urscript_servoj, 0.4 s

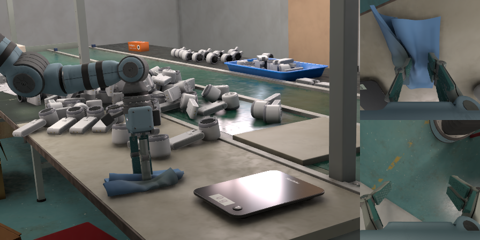R joints 31 24 83 23 -115 -3, 430 -355 848, 0 0 -100, 0 100 0, 120. L joints 33 23 61 27 -93 21, 464 352 775, 8 -12 -99, -52 84 -14, 38. Torso joints 346. Camera 908 -738 1163, -30 93 -23, 95 29 -6
servoj([0.5475, 0.4220, 1.4553, 0.3979, -2.0102, -0.0521]) # right
rq_move(0) # right
servoj([0.5824, 0.3989, 1.0649, 0.4668, -1.6230, 0.3712]) # left
rq_move(174) # left
set_torso([0.346])

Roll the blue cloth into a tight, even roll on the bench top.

servoj([0.5479, 0.4208, 1.4558, 0.3967, -2.0109, -0.0526]) # right
servoj([0.4266, 0.4954, 1.2601, 0.5684, -1.6437, 0.5518]) # left
rq_move(173) # left
